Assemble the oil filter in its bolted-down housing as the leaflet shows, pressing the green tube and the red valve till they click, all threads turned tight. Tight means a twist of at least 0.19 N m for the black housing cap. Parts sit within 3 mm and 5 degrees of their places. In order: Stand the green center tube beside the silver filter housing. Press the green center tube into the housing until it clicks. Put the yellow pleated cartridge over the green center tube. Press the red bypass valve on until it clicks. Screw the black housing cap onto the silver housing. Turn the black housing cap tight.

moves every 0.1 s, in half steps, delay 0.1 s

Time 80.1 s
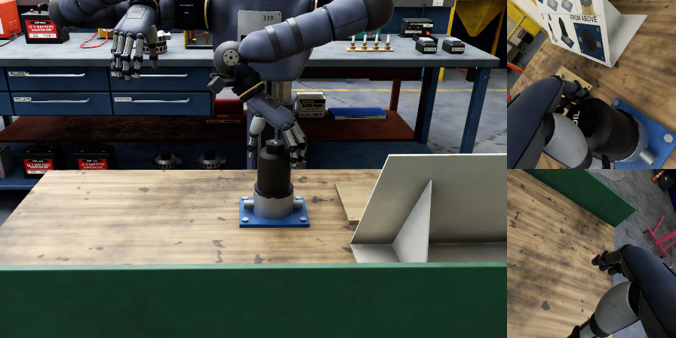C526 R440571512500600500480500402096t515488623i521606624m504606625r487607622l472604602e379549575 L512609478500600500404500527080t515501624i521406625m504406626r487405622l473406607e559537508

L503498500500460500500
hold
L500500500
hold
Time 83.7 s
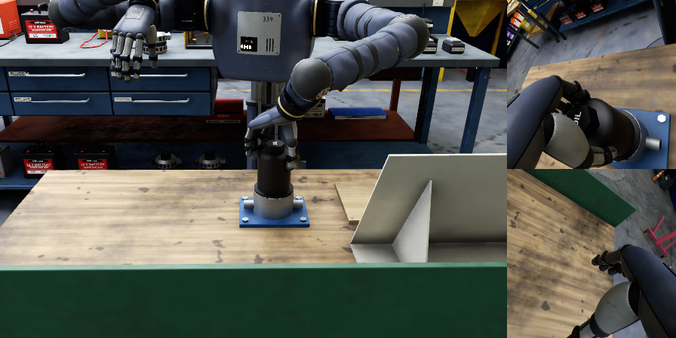C526 R440571512500600500480500402096t515488623i521606624m504606625r487607622l472604602e379549575 L513610478500600500558500419063t524491625i519413625m503414625r487421621l472418610e583552509

R500498503 L500498503500480500500t485465492i502522498r501498500
Lt482466492i501519498r501503499
hold
Lt493466493i499517499r501506499
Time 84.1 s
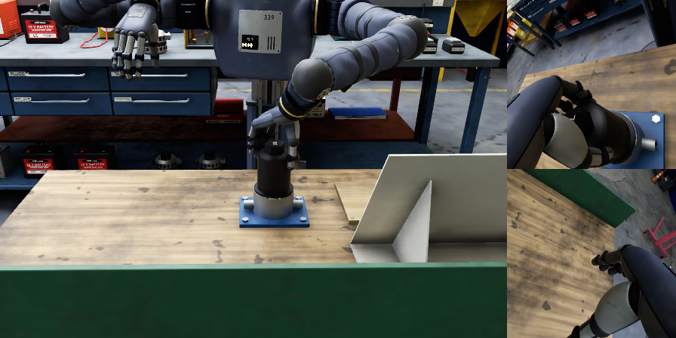C526 R442571513500600500480500402096t515488623i521606624m504606625r487607622l472604602e379549575 L515610479499600500559501419062t517490624i522416625m505412625r488416622l472418610e582553509

hold
L488496495t495477497i499511499m500509499r501504500
L488494495t498494500i499502500m500502500r500501500
L490486494t499500500i499499500m500499500r499498500l500499500
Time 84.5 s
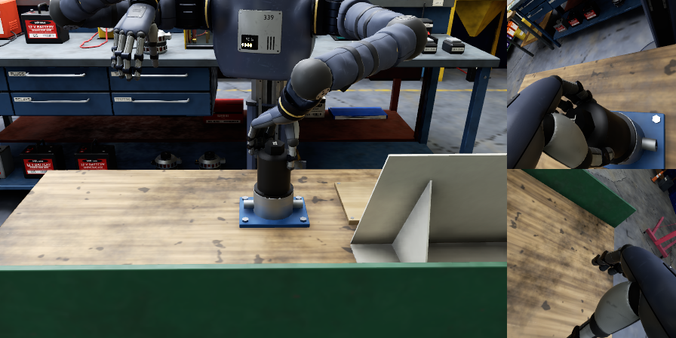C526 R441571512500600500480500402096t515488623i521606624m504606625r487607622l472604602e379549575 L514610479499600500559501419063t519492625i523416625m505412625r488416622l472418610e582553509

L491470495t499501500i499497500m499497500r499497500l500497500
L494450498t498502500i499497500m499496500r500495500l500496500e501472501
L499432501t498504500i500496500m500495500r500494500l500494500e503462503
R503498503 L503420508t498513499i500488500m500487500r500488500l501490497e504456504
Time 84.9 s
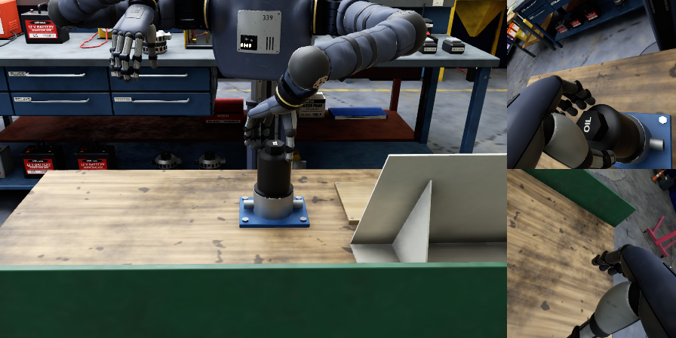C526 R440571512500600500479500402096t515488623i521606624m504606625r487607622l472604602e379549575 L513600478499600500559500419072t517496625i522411626m504408625r488411622l472412609e582548509

L508416521t498518498i499486499m500486500r500483500l501487495
L515422535t499513498i499490499l500487494
L518438546i499494499r500492500l499491496
L517458550
